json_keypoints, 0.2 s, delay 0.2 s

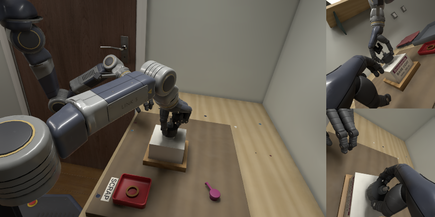R 592 -41 132, 0 0 -100, 63 78 0, 40, tips 16 20 124, 24 76 125, 6 75 125, -10 41 57, -22 41 52. L 503 95 125, 38 -43 -82, -53 62 -57, 51, tips 14 -14 124, 24 -79 125, 6 -79 125, -10 -40 66, -21 -39 59. Base. Camera 500 -583 514, 10 86 -49, 99 -7 8
{"right": {"points": [592.0, -41.1, 252.4, 572.8, -64.5, 132.4, 610.9, -17.6, 132.4], "thumb": [15.7, 20.1, 124.1], "index": [24.1, 75.9, 125.4], "middle": [6.0, 75.1, 125.0], "ring": [-9.5, 41.0, 57.2], "little": [-21.6, 41.1, 51.8]}, "left": {"points": [458.0, 147.3, 222.9, 484.6, 117.3, 104.4, 522.2, 73.5, 145.0], "thumb": [14.5, -13.7, 124.3], "index": [23.6, -79.2, 125.5], "middle": [6.0, -79.3, 125.1], "ring": [-10.0, -40.4, 66.0], "little": [-21.2, -39.4, 59.1]}, "base": [0.0, 0.0, 0.000]}

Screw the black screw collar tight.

{"right": {"points": [592.0, -41.0, 251.6, 569.3, -45.6, 131.6, 614.1, -36.8, 131.5], "thumb": [18.4, 56.8, 111.1], "index": [21.4, 55.8, 120.4], "middle": [5.5, 57.1, 119.1], "ring": [-10.6, 41.9, 56.5], "little": [-21.4, 41.4, 51.1]}, "left": {"points": [458.1, 147.4, 223.0, 484.6, 117.5, 104.5, 522.4, 73.5, 145.2], "thumb": [14.6, -13.5, 124.6], "index": [23.9, -79.3, 125.9], "middle": [5.3, -79.3, 125.6], "ring": [-10.0, -40.6, 65.8], "little": [-20.9, -39.4, 59.1]}, "base": [0.0, 0.1, 0.000]}
